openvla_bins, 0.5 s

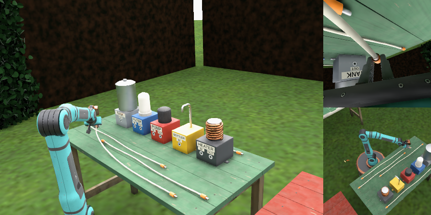R -456 128 2075, 4 37 93, -100 7 2, 16. Camera 882, -7 -94 -33

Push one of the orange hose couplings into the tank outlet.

150 118 176 133 192 151 1
